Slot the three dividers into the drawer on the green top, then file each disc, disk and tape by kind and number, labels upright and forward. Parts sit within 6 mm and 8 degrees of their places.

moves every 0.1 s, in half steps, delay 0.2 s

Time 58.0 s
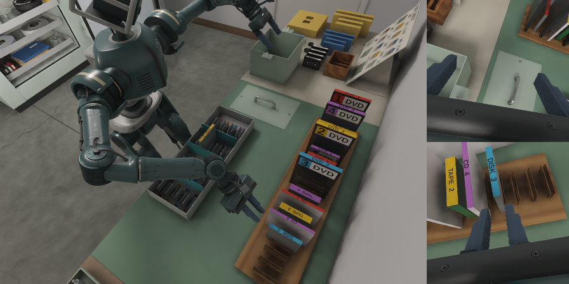C553 R523690318559570461445500416022e417633333 L554653497564571470458500409110e482640573

R530534481
R530534481
R526532480
R521528483
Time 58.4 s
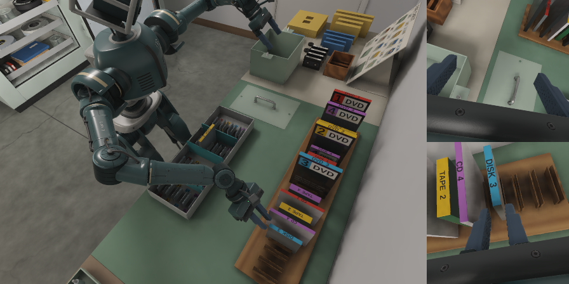C553 R529697314559571461445500417022e423637335 L554653497564571470458500409110e482640573

R518520489
R511512494
hold
hold
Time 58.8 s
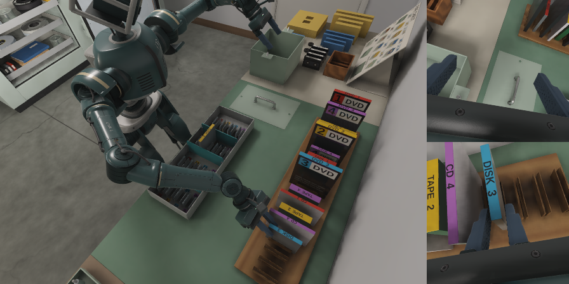C553 R534703312559570461445500416022e429641338 L554653497564571470458500409110e482640573

R500498500500500500478
hold
hold
hold
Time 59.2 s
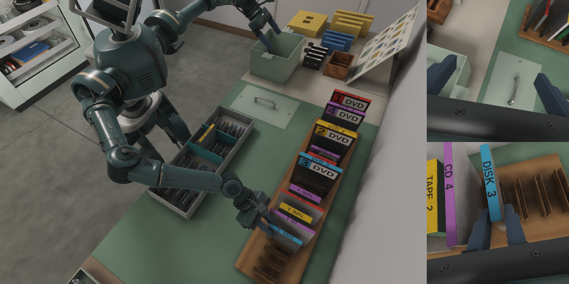C553 R534703311559570461445500416015e430641338 L554653497564571470458500409110e482640573

hold
hold
R493478505
R484454511
R463440526500496500500e451458479
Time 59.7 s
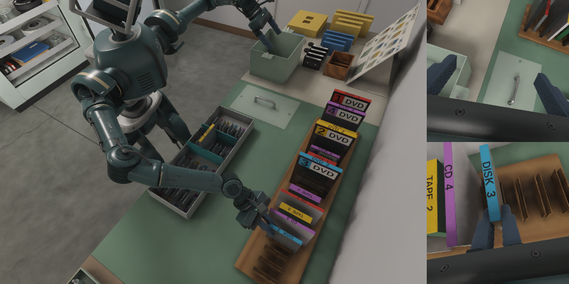C553 R533703311559571461445500416012e430641338 L554653497564571470458500409110e482640573

R442440541500492500500
R426448552500490500500
R419460559500486502500
R416470560500486502500
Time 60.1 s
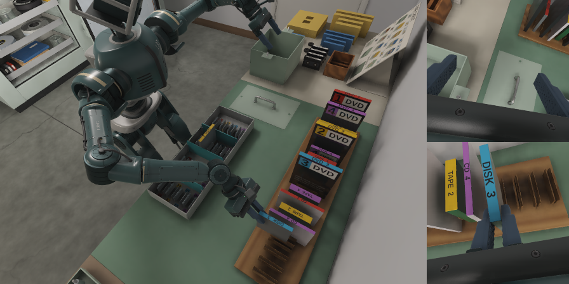C553 R524690318561570463448500414012e420634334 L554653497564571470458500409110e482640573

R415470564502486502500e417488487
R419472569502480502500e418492492
R426476572499474504500e422502494
R451486569499468504500e447504499
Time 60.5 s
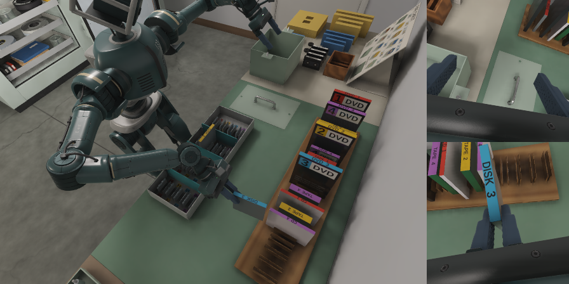C553 R505682331564571470458499409012e401631329 L554653497564571470458500409110e482640573

R474494565499464504500e469502501
R487500563499462504500e484500501
R491500561501462504500
R492500557502462502500
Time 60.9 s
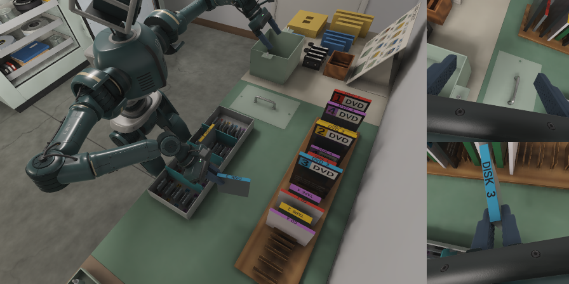C553 R495680346568572486482497402012e388631328 L554653497564571470458500409110e482640573

R492500557500462502500
R492500557499462504500
R492500559499462504500
R492500557500462502500
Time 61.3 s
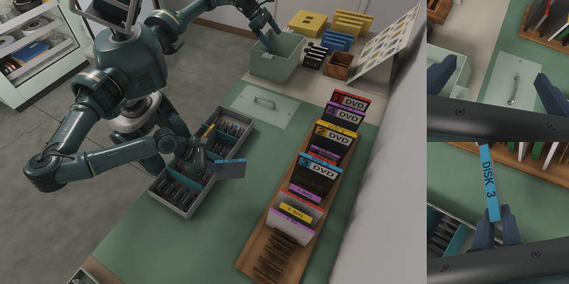C553 R493680359567574505511497401012e387631328 L554653497564571470458500409110e482640573

R490502557500462502500
R490500557499462504500
R490500557499462504500e522488502
R488500557499464504500
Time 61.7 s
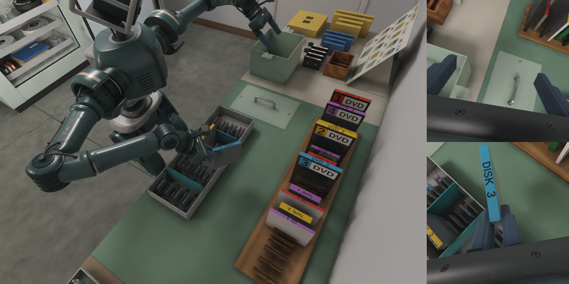C553 R491680372561576523539497408012e389631328 L554653497564571470458500409110e482640573

R488500557500464502500
R488500557502462502500
R488500555501462504500
R487500551499464504500
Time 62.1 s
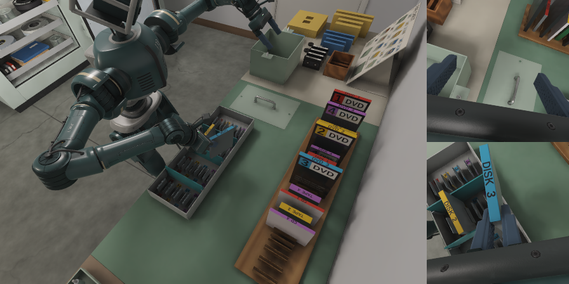C553 R488680385550578539564498423012e394629329 L554653497564571470458500409110e482640573

R487500549500468502500
R491500537500476502500
R494500523500484502500
R498500510500492500500
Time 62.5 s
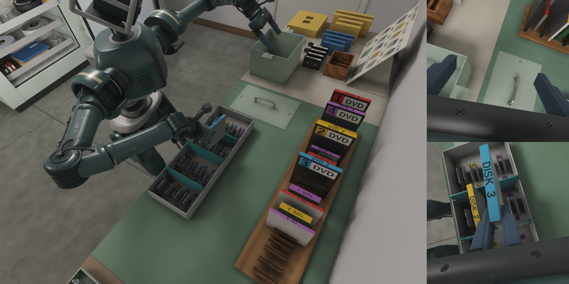C553 R485680396536579550581499442012e401629329 L554653497564571470458500409110e482640573

R499500504
hold
hold
R500510498
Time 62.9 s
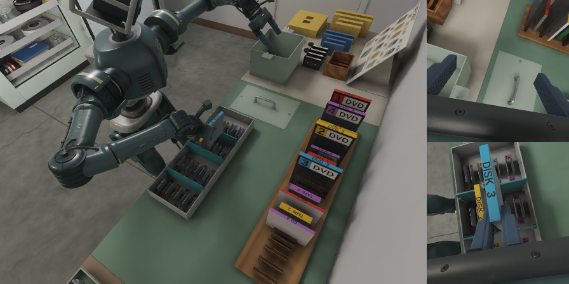C553 R484680398533579552584500447012e403629330 L554653497564571470458500409110e482640573

R500518498
R500520500
R500516500
R502512502
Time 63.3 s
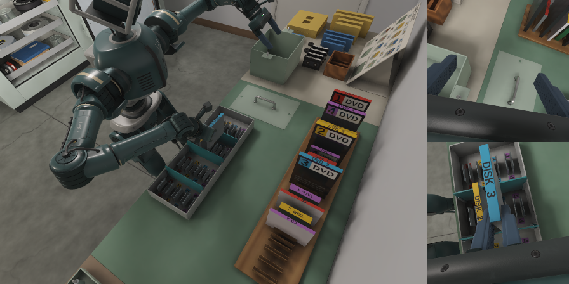C553 R485683398533579552584500446012e403630329 L554653497564571470458500409110e482640573

R501510504502500500500
R498514500507500497500
R495522495509500494500
R494542491512500490500
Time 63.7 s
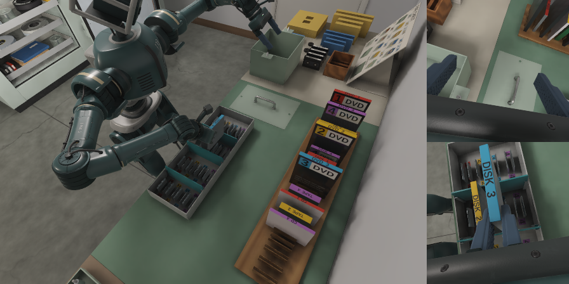C553 R485686398533578552584500447012e404631329 L554653497564571470458500409110e482640573

R494558489514500490500e480534497
R497552493
R498538498502500498500
R500534500
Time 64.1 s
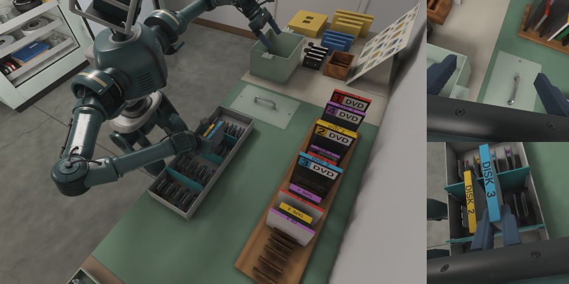C553 R484696396538571559584500446012e399638328 L554653497564571470458500409110e482640573

R500536500
R500526500
R500514500
hold
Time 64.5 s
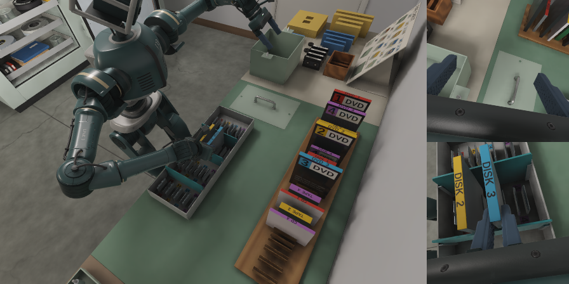C553 R484704396538571559585500447012e400641328 L554653497564571470458500409110e482640573

hold
hold
R498502500500500500510
hold
R500500500
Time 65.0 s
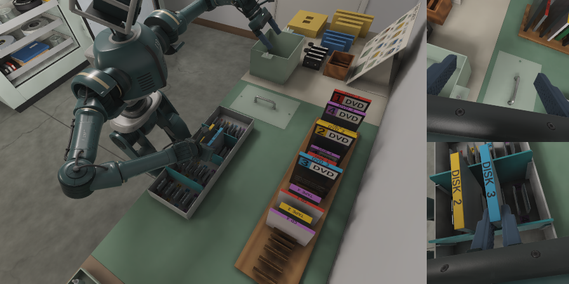C553 R484704396538571560585500447012e401642328 L554653497564571470458500409110e482640573

hold
R497492493
R489476482
R484456467500502500500
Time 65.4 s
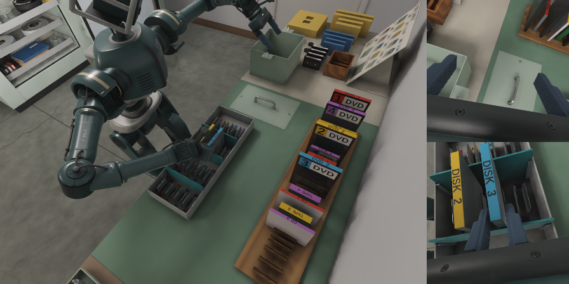C553 R483705396538571560584500447022e401642328 L554653497564571470458500409110e482640573

R485434457500506500500
R500420453500514500500
R524416457500526500500
R540426460500534500500
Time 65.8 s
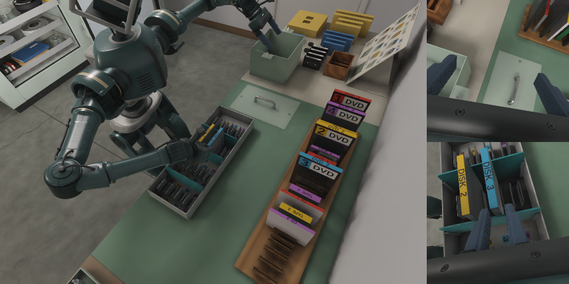C553 R481695389540571559583499445022e392640328 L554653497564571470458500409110e482640573

R546444459500536500500e508472503
R546462457500534500508
R546476457500536500500
R546490457500536500500
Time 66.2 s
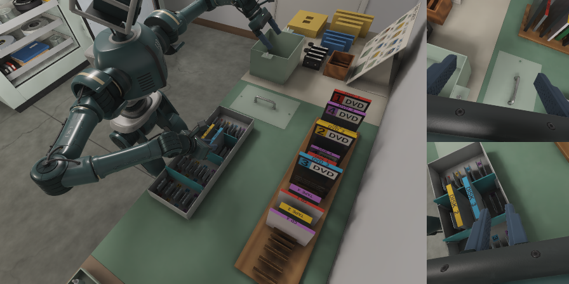C553 R488679380552571548568499427022e389634328 L554653497564571470458500409110e482640573

R544500457500536500500
R544506457500536500500
R544512457500536500500
R542516457500536500500
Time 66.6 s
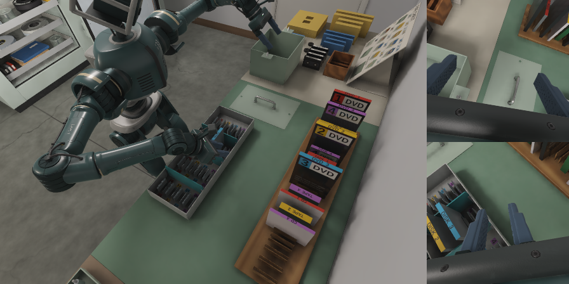C553 R498676371563571532546500411030e393631328 L554653497564571470458500409110e482640573

R540518456500536498500
R540518456500536498500e534492504
R542516457500536500500e543488508
R542516457500536500500
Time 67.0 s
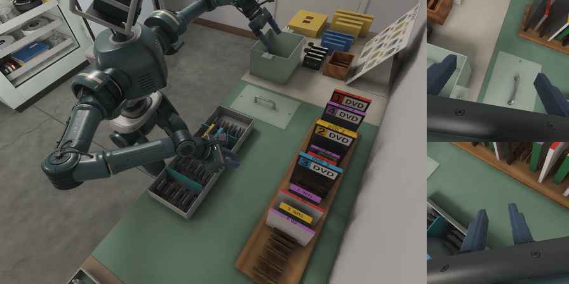C553 R508679361569570514520500402030e399630329 L554653497564571470458500409110e482640573

R540516456498538500500
R538516456500538500500
R540516456500536500500
R540516456500536500500
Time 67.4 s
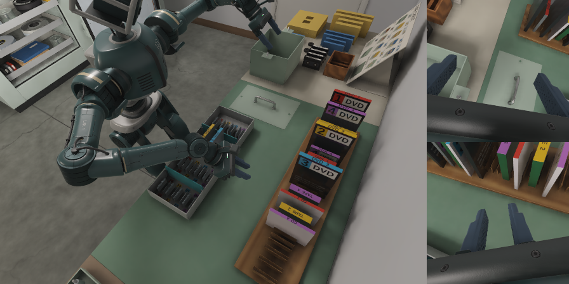C553 R517683352571570494492500400030e409629331 L554653497564571470458500409110e482640573

R538516458500536500500
R536516460498536500500
R533514461498534500500e549506521
R528512466500528500500e541504519
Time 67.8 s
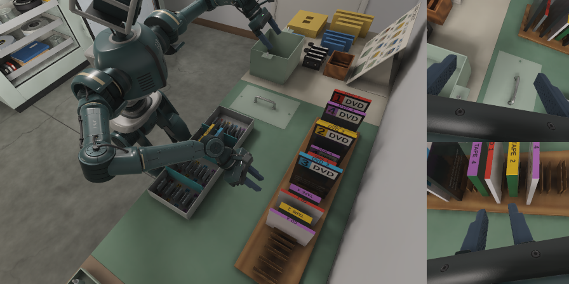C553 R527687341566571473462500407030e423631335 L554653497564571470458500409110e482640573

R520510477500518500500e530502515
R510504488500510500500
R503500494
hold
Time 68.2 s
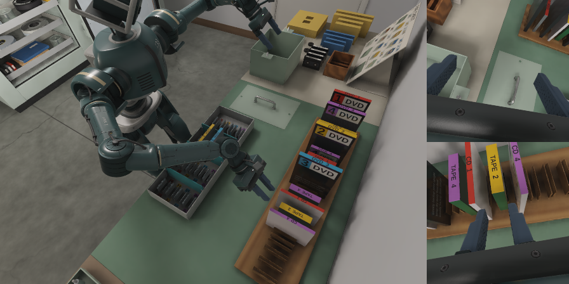C553 R533689335560570462446500416030e430632339 L554653497564571470458500409110e482640573

hold
R511514494
R521526485
R525534482
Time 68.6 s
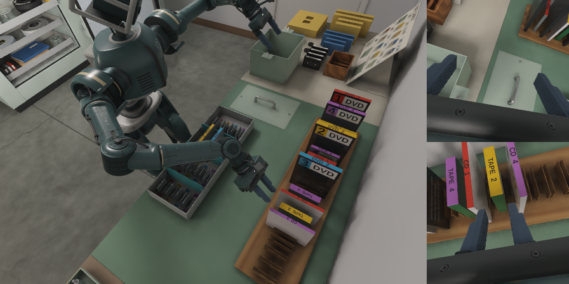C553 R534690335559570461445500416030e430632339 L554653497564571470458500409110e482640573

R528534481
R528534481
R527532483
R523526484
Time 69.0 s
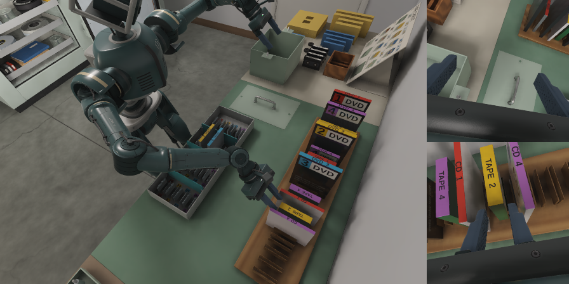C553 R540697331559571461445500416030e435637342 L554653497564571470458500409110e482640573

R519520487
R509512494
R502504498
hold
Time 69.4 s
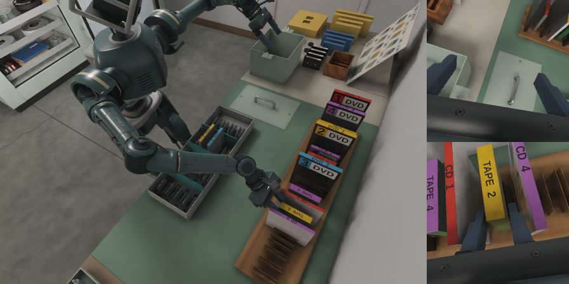C553 R544703328559571461445500416030e440641345 L554653497564571470458500409110e482640573

R500500500498500500470
hold
hold
hold
hold
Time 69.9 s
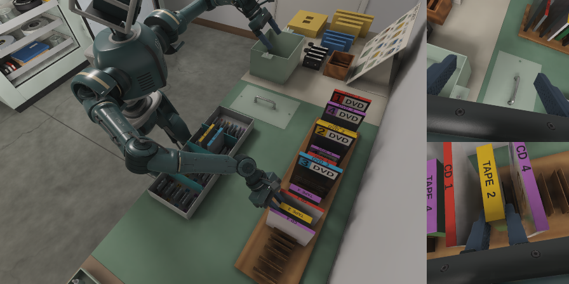C553 R544703328559570461445500416021e440642346 L554653497564571470458500409110e482640573

hold
R495478503
R486456510
R470434521
R452428532e452450471
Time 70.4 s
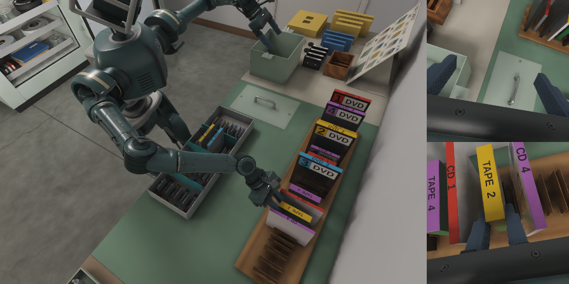C553 R544700328559570461445499416021e439641345 L555653497564571470458500409110e482640573

R436434539500496498500e437452466
R424450541502490500500e427464465
R419468534500480500500e413480462
R421482525500470500500e407490465
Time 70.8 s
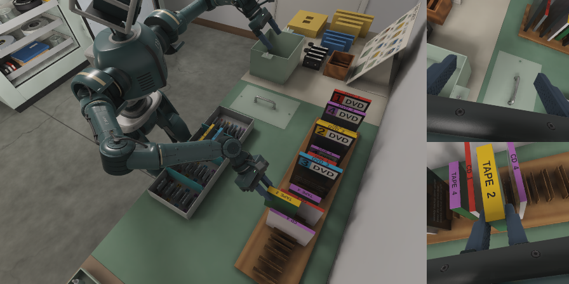C553 R532686335561570462447500415021e429631339 L554653497564571470458500409110e482640573

R426494517500466500500
R433498512500464500500
R435498511500464500500
R435500509500464500500
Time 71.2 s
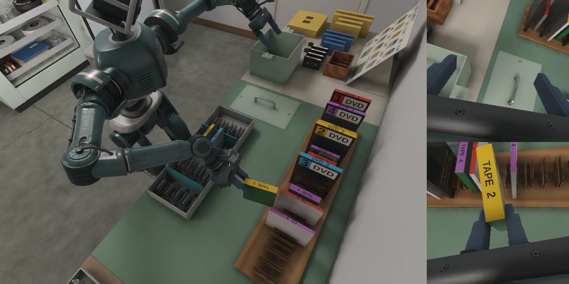C553 R515683340567570477468500405021e410629331 L554653497564571470458500409110e482640573

R433500509500464500500
R433498509500464500500
R433500511500464500500
R433500509500464498500
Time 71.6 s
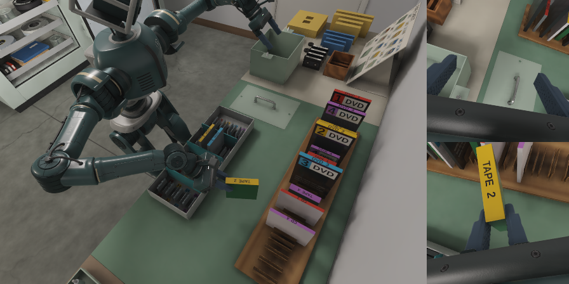C553 R500683342571571496495499400021e391632328 L554653497564571470458500409110e482640573

R433500509500464498500
R432498508500464500500
R431498510500464500500
R431500510500464500500
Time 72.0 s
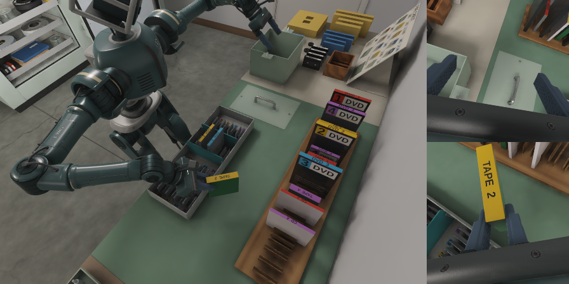C553 R485683344569570515522499402021e374637329 L554653497564571470458500409110e482640573

R431500510500464500500
R431500510500462500500
R429500510502462498500
R430500508502464500500
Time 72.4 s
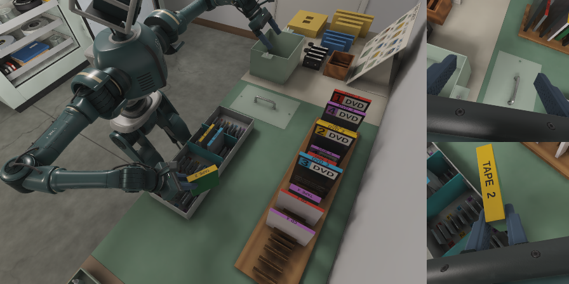C553 R470683346562571533548499412021e362641333 L554653497564571470458500409110e482640573

R428500507500464500500e470520519
R428500507500464500500e473522517
R432500508500466500500
R438500507502470500500
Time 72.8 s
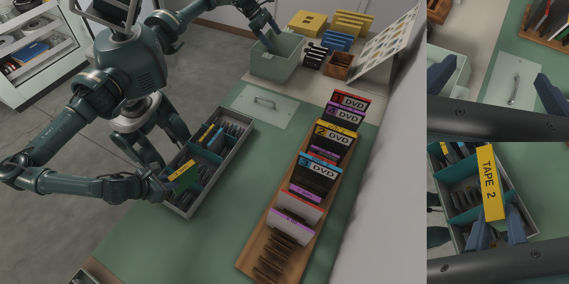C553 R454683347551570549570499429021e353645337 L554653497564571470458500409110e482640573

R453500504502476500500
R469500501500484502500
R484500501500492502500
hold
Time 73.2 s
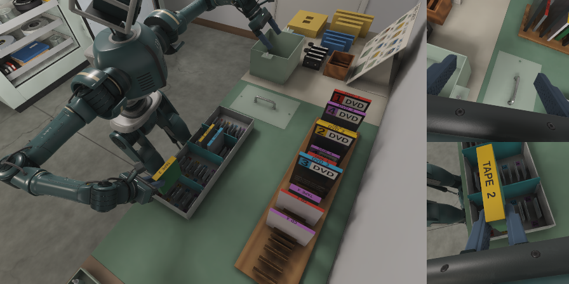C553 R442683348540570559583499445021e349647340 L554653497564571470458500409110e482640573

hold
hold
R500508500
R500518500502500498500
R500518500
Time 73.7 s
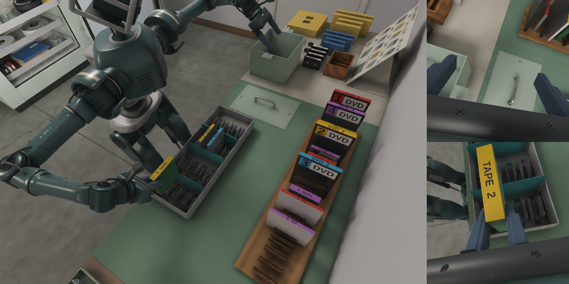C553 R441683348538571560585499447021e349648340 L554653497564571470458500409110e482640573

R500516500
R502518502
R503520505
R502522502
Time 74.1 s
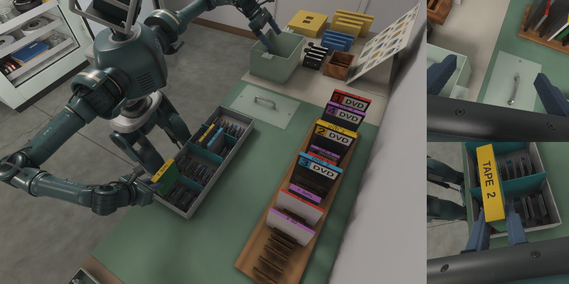C553 R441687348538570560585499447021e348647340 L554653497564571470458500409110e482640573

R500522500
R500526500
R498530500
R498530498
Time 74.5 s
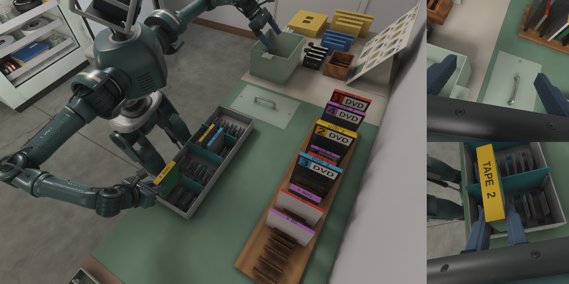C553 R441692349538570560585499447021e349647340 L554653497564571470458500409110e482640573

R500530498
R500534500
R500534502
R500524500
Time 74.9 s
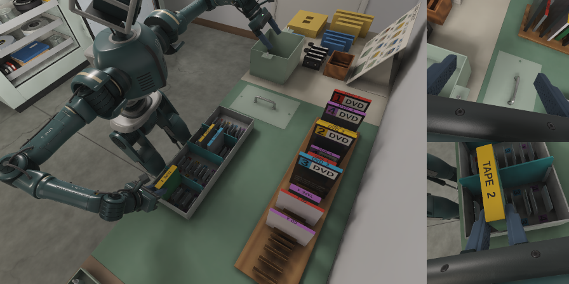C553 R441699349538570560585499447021e350646339 L554653497564571470458500409110e482640573

R500512500
hold
hold
R500502500500500500510
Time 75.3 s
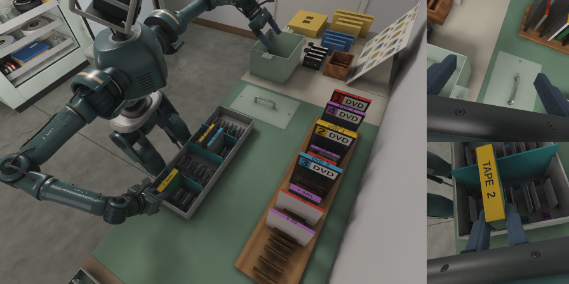C553 R441704349539570560585499447021e351646338 L554653497564571470458500409110e482640573

hold
hold
hold
R495492493
